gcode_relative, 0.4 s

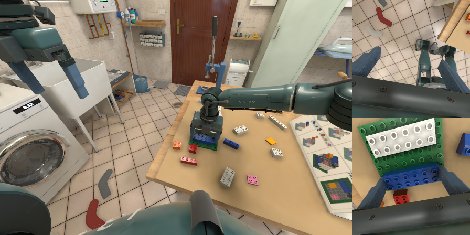R 496 -47 42, 1 0 -100, -13 -99 0, 94. L 333 328 336, 0 0 -100, 0 -100 0, 110. Base. Camera 112 14 489, 74 12 -66, 16 -99 0

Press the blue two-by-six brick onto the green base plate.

T1 G91 G1 X0.0 Y0.2 Z-7.5 A0.0 B0.0 C0.0 S84.5
